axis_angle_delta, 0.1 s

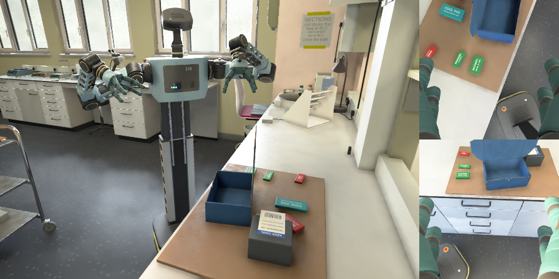R 370 -290 403, 55 65 -53, 76 -65 0, 112, tips 19 -66 131, 19 66 131, -19 66 131, -19 -66 131. L 471 160 402, 50 -20 -84, -38 -93 0, 112, tips 19 66 131, 19 -66 131, -19 -66 131, -19 66 131. Base. Camera 1491 -384 608, -87 34 -36, 37 93 -1

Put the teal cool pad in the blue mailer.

right position: 0.0 0.0 0.0; thumb: 0.0 0.0 0.0; index: 0.0 0.0 0.0; middle: 0.0 0.0 0.0; ring: 0.0 0.0 0.0
left position: 0.0 0.0 0.0; thumb: 0.0 0.0 0.0; index: 0.0 0.0 0.0; middle: 0.0 0.0 0.0; ring: 0.0 0.0 0.0
base: 5.0 -4.0 0.8
